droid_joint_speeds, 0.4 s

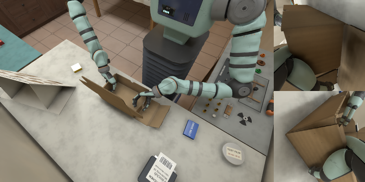R joints 80 54 -120 101 -24 -9 73, 447 -161 18, 42 -4 -91, 2 100 -4, 11, tips 13 28 104, 17 51 104, 3 52 105. L joints 28 38 -60 109 9 -44 -2, 443 61 39, 77 9 -64, -11 99 0, 37, tips 13 -15 104, 17 -65 105, 3 -65 105. Torso joints 304. Base. Camera 660 216 684, -39 -31 -87, -59 80 -2

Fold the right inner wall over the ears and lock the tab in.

[0.00, 0.00, 0.00, 0.00, 0.00, 0.00, 0.00, 1.00, 0.000, 0.000, 0.000, 0.000, 0.000, 0.000, 0.000, 0.000, 0.000, 0.02, 0.00, 0.00, -0.05, 0.00, 0.05, -0.01, 0.69, -0.001, -0.019, 0.001, 0.000, 0.014, 0.000, 0.000, 0.018, -0.001, 0.000, 0.000, 0.000, 0.000]
